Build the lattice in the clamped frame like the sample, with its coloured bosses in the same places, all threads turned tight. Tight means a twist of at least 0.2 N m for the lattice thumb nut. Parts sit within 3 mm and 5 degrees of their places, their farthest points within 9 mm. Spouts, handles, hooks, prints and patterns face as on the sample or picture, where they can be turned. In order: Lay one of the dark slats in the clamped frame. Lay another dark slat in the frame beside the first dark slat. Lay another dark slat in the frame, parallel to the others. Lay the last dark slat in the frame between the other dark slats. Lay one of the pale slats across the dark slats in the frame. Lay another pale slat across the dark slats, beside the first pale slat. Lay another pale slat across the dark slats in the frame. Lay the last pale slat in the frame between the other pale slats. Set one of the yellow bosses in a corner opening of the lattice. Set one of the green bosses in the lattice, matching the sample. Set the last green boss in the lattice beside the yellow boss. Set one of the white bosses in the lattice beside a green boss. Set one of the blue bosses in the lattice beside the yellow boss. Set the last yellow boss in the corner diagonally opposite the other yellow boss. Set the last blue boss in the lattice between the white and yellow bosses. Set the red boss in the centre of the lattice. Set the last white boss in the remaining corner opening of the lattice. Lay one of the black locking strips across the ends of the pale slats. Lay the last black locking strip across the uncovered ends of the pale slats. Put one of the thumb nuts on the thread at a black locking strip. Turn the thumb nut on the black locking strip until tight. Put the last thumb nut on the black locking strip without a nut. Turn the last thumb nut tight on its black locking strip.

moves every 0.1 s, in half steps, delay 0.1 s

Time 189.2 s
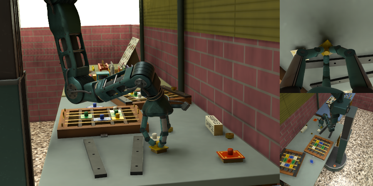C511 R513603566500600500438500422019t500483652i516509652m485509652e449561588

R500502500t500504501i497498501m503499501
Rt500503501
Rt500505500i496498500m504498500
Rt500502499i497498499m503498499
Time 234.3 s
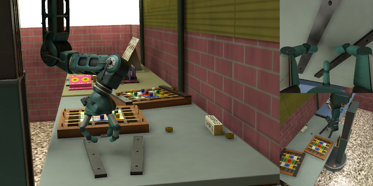C511 R468599561507600501598493521052t500465640i529517639m471517640e429530602

R469508470496498514500
R482506483496498509500
hold
hold
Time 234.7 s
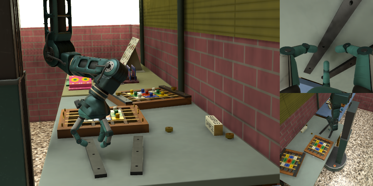C511 R464601556500600500597500523052t500465640i530517640m470517640e430531601

R500502500
R499514497500502500500
R499528497
R501532498
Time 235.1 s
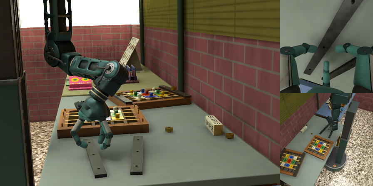C511 R463604556500600499598500522053t500465640i530517640m470517640e431531601

R501532498503500499500
R500528500
R500522500t500502498i498499497m502499497
R500516500t500502499i498499499m502499499
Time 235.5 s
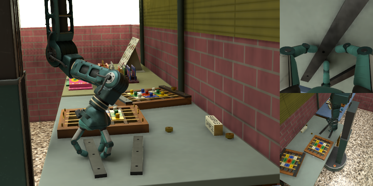C511 R464610556500600501598500522052t500466639i530517639m471517640e433531599

R500512500t500505498i495497498m505497498
Rt500506498i492496498m507496498
Rt500507498i492495497m508495497
R502504501t500507497i492495494m508495495
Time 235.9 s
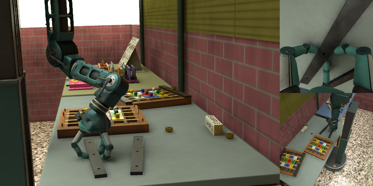C511 R463611556500600500598500522044t500468638i525514637m475515638e433531599

Rt500510495i492495494m507496494
Ri494496496m506496495
Rt500510496i495497497
hold
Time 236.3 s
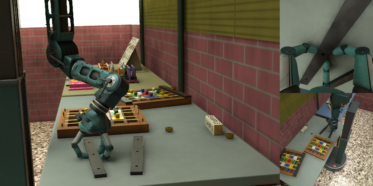C511 R464612556500600501598500522042t500467637i523513635m476514636e433531599

Rm504496497
hold
Ri496496498m504496497
R502494501i496496498m504496497
R502482501i496496498m504495497
R516470506502500494500i496496497m504495497
R534462513506500484500i496495497m504495497
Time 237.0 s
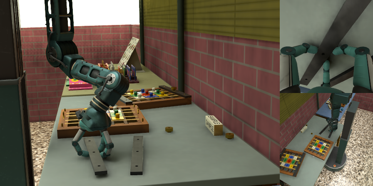C511 R465608557502600501598498522042t500467637i523513636m476514636e433531600

R549456528509500479500i496495497m503495497
R554454545510500478500i497495497m503495497
R551460565513502477500i497495498m503495498
R545472580514502478500i497495498m503495498
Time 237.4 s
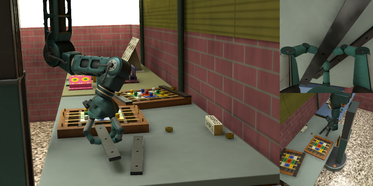C511 R477599566518598508596481520042t500467637i523513636m476514636e429531602

R537484592512502482500i497495498m503494498
R527494600510502485500i497495498m503494498
R518500603511502488500i497495497m503494497
R511502603510502492500i497495497m503494497
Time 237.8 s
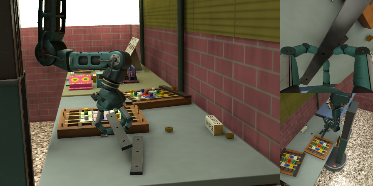C511 R483596588529595515594469517042t500467637i523513636m476514636e421530602

R503502603509500497500i498495497m502494497
R496500603509500501500t500511496i498494498m502494498
R486498604507502504500i498494498m502494497
R475496603503502507500i498494498m502494497
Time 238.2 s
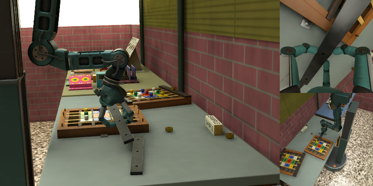C511 R483596610529594519594468515042t500467637i523514636m476514636e417529596

R462494600502500508500t500511495i498494498m502494497
R454492594502500508500i498494498m502494498
R446490589501502510500i498494498m502494498
R436488582498504511500i498494498m502494498
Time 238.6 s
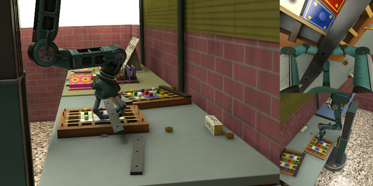C511 R473594631523596518596474514042t500467637i523513636m476514636e420529588

R426490576497502512500i499494498m502494498
R418490566497502512500i499494498m502494498
R410492556494502513500i499494498m502494498
R407492546491502513500i499494498m502494498
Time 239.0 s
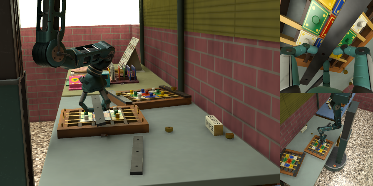C511 R455592645516598513598482513042t500467637i523514636m476514636e427529585

R404494539490502515500i499494498m502494498
R401496533490502515500i499494498m502494498
R407502525488502514500i499494498m502494498
R417506517489502512500i499494498m502494498
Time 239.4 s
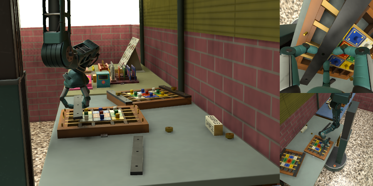C511 R434591652507600504599493513042t500467637i523514636m476514636e433530587

R436510510493502510500i499494498m502494498
R456514502497502508500i499494498m502494498
R474512499498500506500i499494498m502494498
Ri499494498m502494498
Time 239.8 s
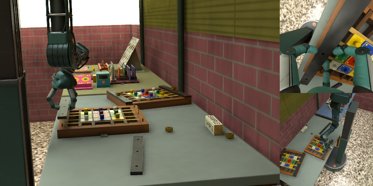C511 R423594653502600501599498513042t500467637i523514636m476514636e435530589

Ri499494498m502494498
Ri499494498m502494498
Ri499494498m502494498
R500502500i499494498m502494498
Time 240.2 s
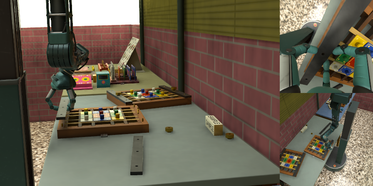C511 R423594653501600501599499513042t500467637i523514636m476514636e435530589

R501504498i499494498m502494498
R501508498503500499500i499494498m502494498
R501510498i499494498m502494498
R501512498500500500500i499494498m502494498
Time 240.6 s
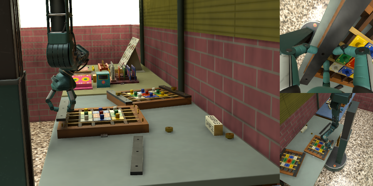C511 R423596653501600502599498513042t500467637i523514636m476514636e434530588

R500512500i499494498m502494498
R499510502i499494498m502494498
R500510500i499494498m502494498
R500510500i499494499m502494498
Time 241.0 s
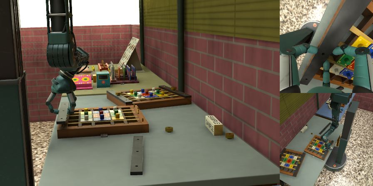C511 R423598652501600501599499513042t500467637i523514636m476514636e435530589

R500510500i499494499m502494498
R500510500i499494498m502494498
R500510500i499494498m502494498
R500510500i499494498m502494498
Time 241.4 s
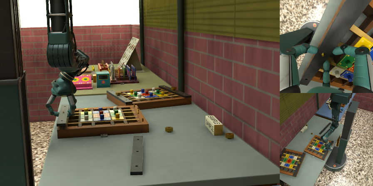C511 R423601653501600501599498513042t500467637i523513636m476514636e435530589

R500512500i499494498m502494498
R500512500i499494498m502494498
R500508500i499494498m502494498
R500504500i499494498m502494498
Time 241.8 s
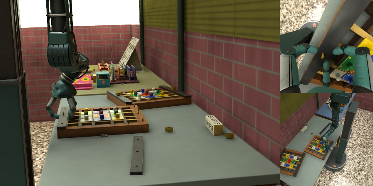C511 R423603653501600502599499513042t500467637i523513636m476514636e435530590

Rt500511495i499494498m502494498
Ri499494498m502494498
Ri499494498m502494498
Rt500507497i499496499m501496499
Rt500501500i500499500m500499500
Rt500499500i501500500m499500500
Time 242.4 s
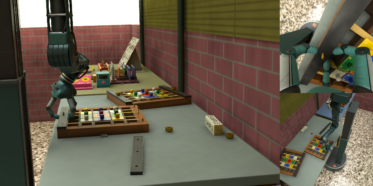C511 R423603653501600502599499513042t500467637i523513636m476514636e435531590

Rt500499503i502501500m498501500
Rt500499503i502501500m498501500
Rt500498505i503502500m497502500
Rt500498504i503502501m496502501
Rt500498503
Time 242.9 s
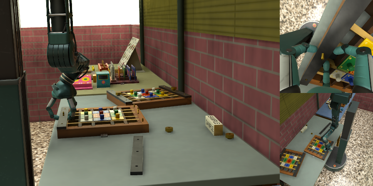C511 R423603653501600501599499513048t500464641i526515636m474515636e435531590

Rt500499500m497502501
Rt500503496
Ri501500501m497502502
Rm498501503
Rm498501503
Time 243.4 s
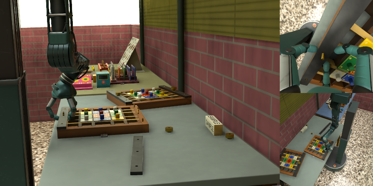C511 R423603653501600501599499513050t500465639i528516637m472516636e435531590

Rm498501503
Rm497502503
hold
R500498500
R498484499
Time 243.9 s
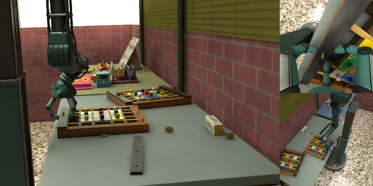C511 R423602653502600501599498513051t500465639i528516638m471517639e435531590

R501466503501498498500
R507446514504496491500i502501502m499500501
R516440520506492484500i502501503m500500501
R527446518505486482500m501500500
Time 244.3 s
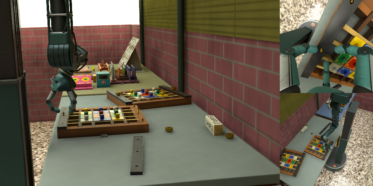C511 R425592655508600504598492516053t500466639i530517639m469518641e435531590

R538458508505480482500t500499501
R546476499508474481500t500499502
R552490494509470482500
R554498488508468484500
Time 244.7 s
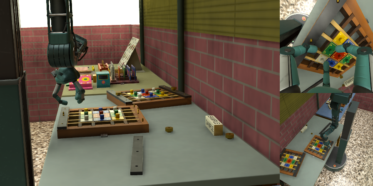C511 R435586656519597512592478533054t500465640i530518640m469518640e435530589

R555504486507468486500
R557510483508468488500
R559514477508466488500
R560518471508464491500
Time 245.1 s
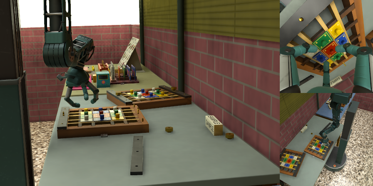C511 R447588652523594524578467553054t500465641i530518640m469518640e432530584

R561520466506462494500
R560520461503464495500
R559520455501464498500
R558520449498464499500
